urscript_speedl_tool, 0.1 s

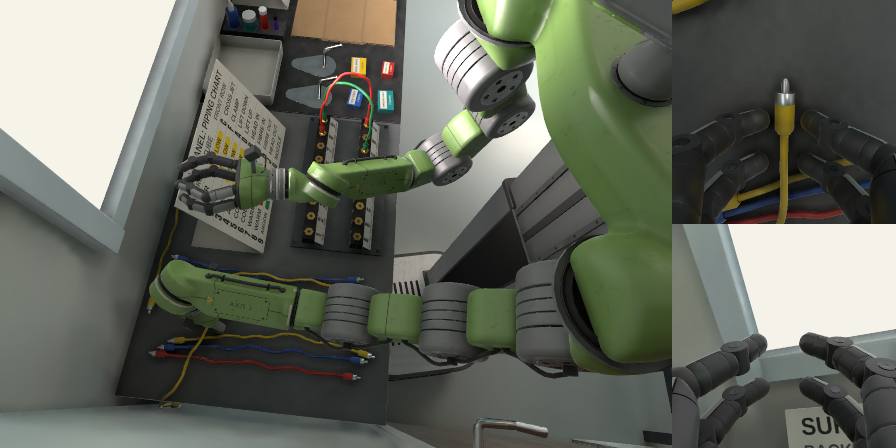R -253 663 356, -99 -9 -5, -7 21 98, 22, tips 19 -19 147, 18 19 147, -18 19 147, -18 -19 147. L -260 960 163, -2 100 -5, 95 1 -31, 22, tips 19 19 146, 18 -18 146, -18 -19 147, -18 19 146. Base. Camera 1776, 3 92 39, 100 -3 0

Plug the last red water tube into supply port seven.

speedl(in_tool([0.000, 0.000, 0.000, 0.00, 0.00, 0.00]), a=5) # right
rq_move(210) # right
set_thumb([0.000, 0.000, 0.000]) # right
set_index([0.000, 0.000, 0.000]) # right
set_middle([0.000, 0.000, 0.000]) # right
set_ring([0.000, 0.000, 0.000]) # right
speedl(in_tool([0.000, 0.000, 0.000, 0.00, 0.00, 0.00]), a=5) # left
rq_move(220) # left
set_thumb([0.000, -0.045, 0.011]) # left
set_index([0.000, 0.047, 0.005]) # left
set_middle([0.000, 0.060, -0.001]) # left
set_ring([0.000, -0.048, 0.002]) # left
set_base([0.000, 0.000, 0.00])
